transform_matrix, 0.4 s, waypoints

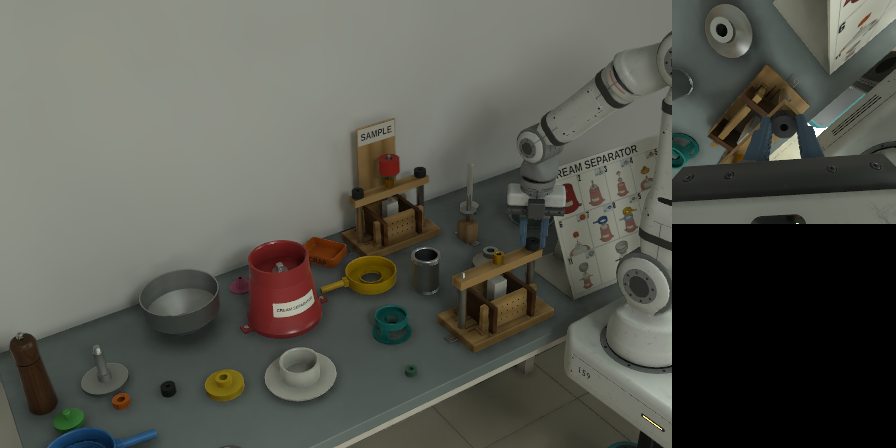R 84 -282 167, 0 0 -100, -73 68 0, 27. Base. Camera 1116 695 1065, -43 -74 -52, -84 53 -6
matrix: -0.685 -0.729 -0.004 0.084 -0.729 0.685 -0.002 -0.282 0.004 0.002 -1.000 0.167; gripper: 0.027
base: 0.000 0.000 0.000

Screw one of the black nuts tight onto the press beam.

matrix: -0.994 0.111 -0.004 0.084 0.111 0.994 0.002 -0.282 0.004 0.001 -1.000 0.167; gripper: 0.019
